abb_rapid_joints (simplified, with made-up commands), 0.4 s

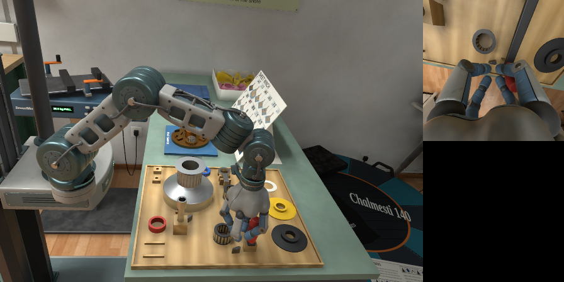R joints 68 -55 37 78 0 65 18, 570 -258 932, 0 0 -100, 85 -52 0, 20, tips 0 -20 157, 19 0 157, 0 19 157, -19 0 157. Torso joints 583. Base. Camera 374 -851 1550, 13 86 -50, 99 -9 10
MoveAbsJ [68.0,-54.8,36.9,78.3,-0.3,65.0,18.4], v10, fine, tool0;
g_MoveTo 19.6;
Set_thumb [0.0,-19.6,157.3];
Set_index [19.0,0.0,157.5];
Set_middle [0.0,19.0,157.5];
Set_ring [-19.3,0.0,157.5];
Set_torso [582.9];
Set_base [0.0,0.0,0.0];

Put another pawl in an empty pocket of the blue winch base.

MoveAbsJ [68.4,-55.3,40.1,80.9,-0.3,59.1,19.0], v100, fine, tool0;
g_MoveTo 19.9;
Set_thumb [0.0,-19.6,157.6];
Set_index [19.3,0.0,157.6];
Set_middle [0.0,19.4,157.6];
Set_ring [-19.6,0.0,157.6];
Set_base [0.2,0.0,0.0];
